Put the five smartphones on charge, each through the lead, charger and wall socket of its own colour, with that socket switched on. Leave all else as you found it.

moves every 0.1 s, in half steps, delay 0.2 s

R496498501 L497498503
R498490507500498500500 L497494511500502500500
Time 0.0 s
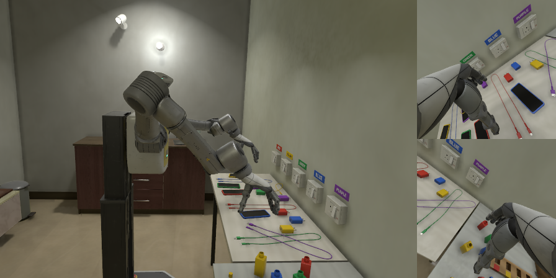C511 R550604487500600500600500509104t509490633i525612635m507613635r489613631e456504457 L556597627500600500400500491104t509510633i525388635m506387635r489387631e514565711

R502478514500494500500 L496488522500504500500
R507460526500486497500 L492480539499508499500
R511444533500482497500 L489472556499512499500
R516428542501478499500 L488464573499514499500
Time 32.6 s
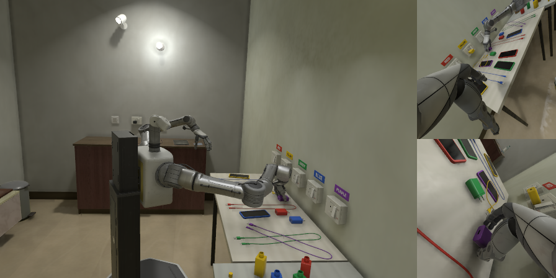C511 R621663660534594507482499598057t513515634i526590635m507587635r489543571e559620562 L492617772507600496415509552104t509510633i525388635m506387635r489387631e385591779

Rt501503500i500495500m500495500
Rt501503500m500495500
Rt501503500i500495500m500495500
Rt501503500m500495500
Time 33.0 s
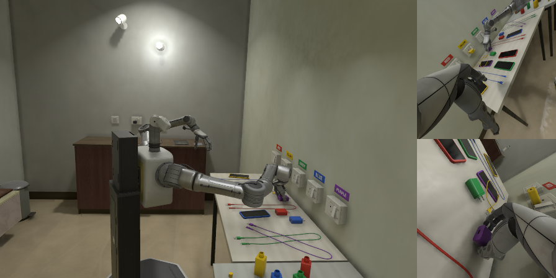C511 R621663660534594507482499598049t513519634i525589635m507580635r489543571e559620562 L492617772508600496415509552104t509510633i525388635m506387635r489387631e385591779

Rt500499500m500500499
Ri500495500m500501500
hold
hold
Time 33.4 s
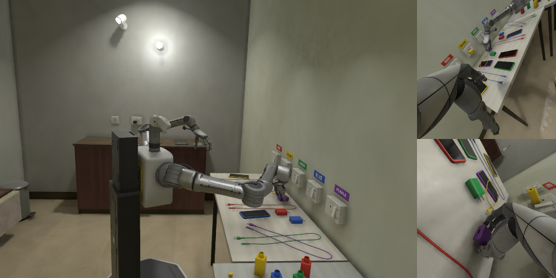C511 R621663660534594507482499598048t513519634i525588636m507578635r489543571e559620562 L492617772508600496415509552104t509510633i525388635m506387635r489387631e385591779

Ri500495500
hold
hold
Ri501495500
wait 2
Ri500495500
hold
Ri500495500
Ri500494499
hold
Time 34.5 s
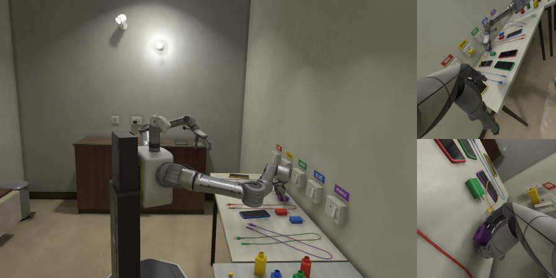C511 R621663660534594507482499598047t513519634i525585636m507579636r489543571e559620562 L492617772508600496415509552104t509510633i525388635m506387635r489387631e385591779

Ri500495500
Ri501496500
hold
Ri501495500
Ri500495500
hold
Ri500494500
hold
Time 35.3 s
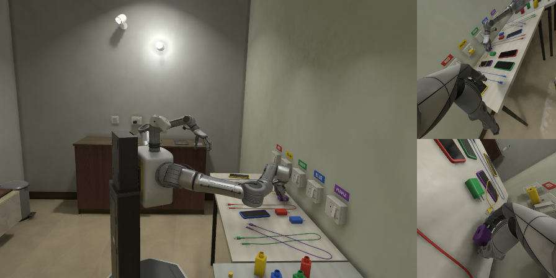C511 R621663660534594507482499598044t513519634i525579636m507579636r489543571e559620562 L492617772508600496415509552104t509510633i525388635m506387635r489387631e385591779

Ri500494500
Ri500493499
Ri500492499
Rt501517498i499491498m500492498r500500499
Rt503534491i498484495m500484494r500500497
Rt505546483i498477492m499480491
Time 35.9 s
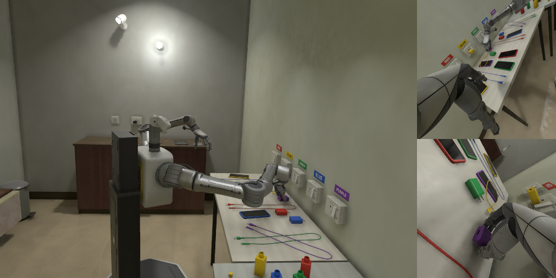C511 R621663660534594507482499598041t513520634i525576636m507577635r489543571e559620562 L492617772508600496415509552104t509510633i525388635m506387635r489387631e385591779

Rt505544483i498476492m499480492r500500497
Rt505544483i497475492m499479492r500500497
Rt505543483r500500497
Rt505543483r500501497
Rt505543483r500501497
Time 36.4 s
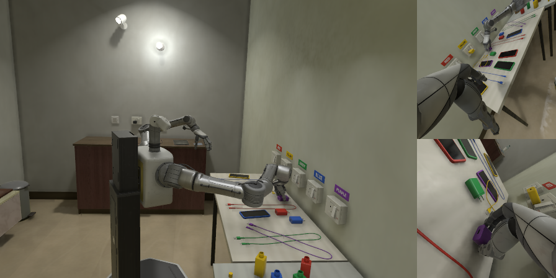C511 R621663660534594507482500598037t514522634i525576635m507576635r489543566e559620562 L492617772508600496415509552104t509510633i525388635m506387635r489387631e385591779

Rt504543483r500501497
R499492496t504543483r500501497
R499470496t504543483
R500450479500502500500t504540485i498476493m499480493r500501498
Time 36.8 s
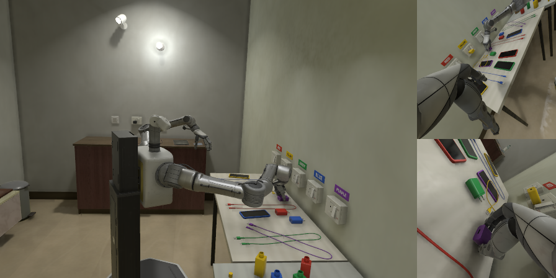C511 R621663660534594506482500598038t514522634i525576635m507576635r489545562e559620562 L492617772507600496415509552104t509510633i525388635m506387635r489387631e385591779

R500444446t502533490i499480495m499484495r500501499e493466466
R500450414500502500500t502531491i499481495m500485495r500501499e483466440
R501460391500502500500t502536488i498479494m500483493e474470424
R502470380500502500500t503540486i497477493m499480492
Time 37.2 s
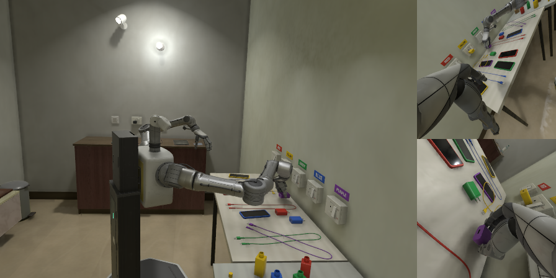C511 R621653652534594506483500599038t514522634i526576636m506576635r489546560e557613554 L492617772507600496415509552104t509510633i525388635m506387635r489387631e385590779

R503472378501504501500t504544483i497475492m499478491
R503470378t504544483
R502472377499502501500t504543483
R502472377499502501500t504544483
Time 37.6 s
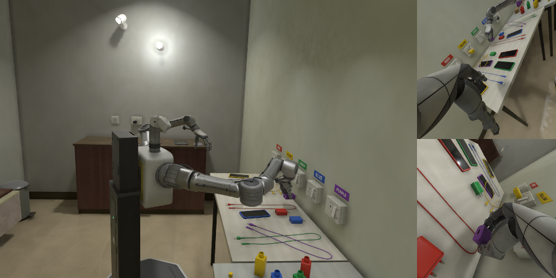C511 R622647628535594506485500599037t514522634i526576636m508576635r489546560e549608537 L492617772508600496415509552104t509510633i525388635m506387635r489387631e385592779

R502472380499504501500t504544483e459468446
R503472378t504544483e459466451
R502470380500502500500t504544483
R500472378499504501500t504544483
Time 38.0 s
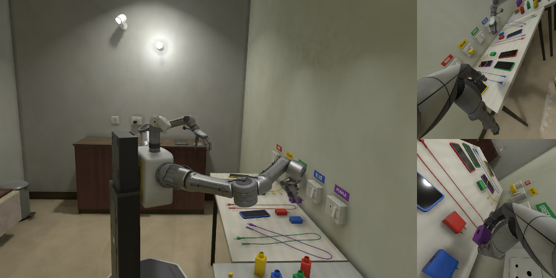C511 R623641602535594505487500599037t514522634i526575636m508576635r489546560e540601524 L492617772507600496415509552104t509510633i525388635m506387635r489387631e385591779

R502470380t504544483
R502472380500502500500t504544483
R502472380500504500500t504544483
R502472383t504544483
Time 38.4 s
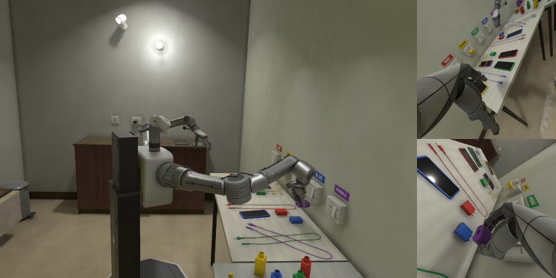C511 R624635576535594504489500599037t514522634i526575636m508576635r489546560e531596516 L492617772507600496415509552104t509510633i525388635m506387635r489387631e385591779

R501472391499502501500t505544483
R500478408499502501500t505544483e493488498
R501484432t505544483
R499488460t505544483
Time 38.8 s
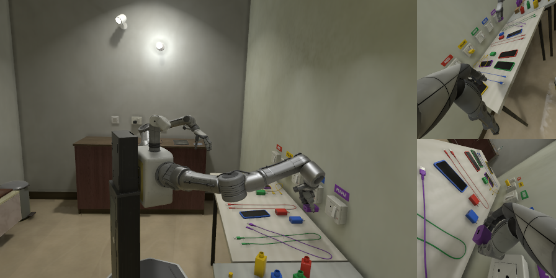C511 R624630552535594504491499600037t514522634i526575636m508576635r489546560e528592513 L492617772507600496415509552104t509510633i525388635m506387635r489387631e385591779

R498494483t504540485i497478493m498481492
Rt503533490i497481495m498484495
Rt503532490i497482495
Rt503532490
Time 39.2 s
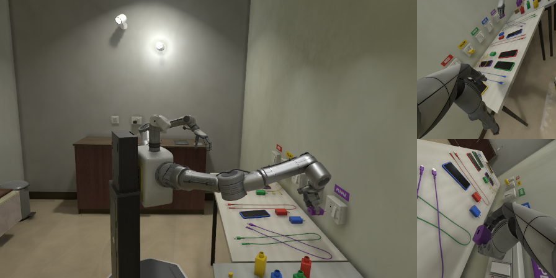C511 R625628545535594503491500600038t514522634i527576636m508576635r489546560e528592514 L492617772507600496415508552104t509510633i525388635m506387635r489387631e385591779

R503498503500504500500t503532490m499485494
R511498503503506500500t503532490
R517498504t503532490
R518498502t503532491
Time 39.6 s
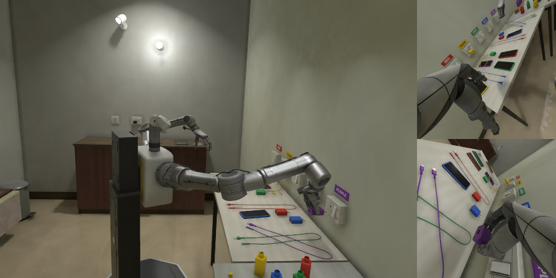C511 R625628545535594503493500600038t514522634i526576636m507576635r489546560e529593514 L492617772507600496415509552104t509510633i525388635m506387635r489387631e385591779

R515498502500502500500t503532491
R511496501t503532491
R511496501t503533490
R513496502t503533490
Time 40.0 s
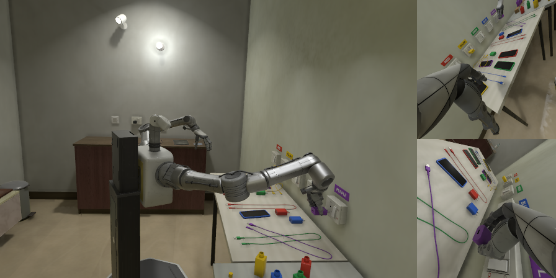C511 R630628545534594503494498600038t514522634i526575636m507576635r489546560e532595517 L492617772507600496415508552104t509510633i525388635m506387635r489387631e385591779

R513498502t504535489m499484494
R514498501t504535489i498481494
R518500502t504539487i497479494m498482494
R520502501t505543484i497477493m498480492
